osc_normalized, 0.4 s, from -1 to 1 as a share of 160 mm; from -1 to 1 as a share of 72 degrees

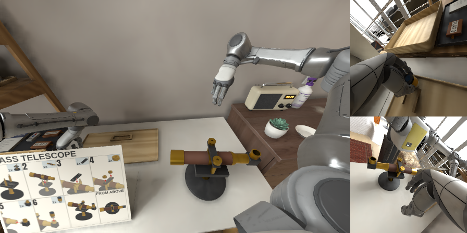R 505 -403 301, 0 0 -100, -50 87 0, 49, tips 13 18 134, 25 83 136, 6 84 135, -11 43 71. L 662 327 53, -1 0 -100, 51 -86 0, 24, tips 15 -30 134, 26 -71 136, 6 -69 135, -11 -44 67. Base. Head -21 39. Camera 136 -32 585, 72 -28 -63, -36 -93 0

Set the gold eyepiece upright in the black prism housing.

[0.002, 0.000, -0.001, 0.000, 0.000, 0.000, 0.06, 0.000, 0.000, 0.000, 0.000, 0.000, 0.000, 0.000, 0.000, 0.000, 0.000, 0.000, 0.000, -0.096, -0.198, 0.304, 0.001, 0.001, -0.150, 0.82, 0.007, -0.022, -0.006, -0.005, 0.017, -0.006, 0.001, 0.009, -0.006, 0.000, -0.007, -0.017, 0.000, 0.000, 0.000, 0.000, 0.000]
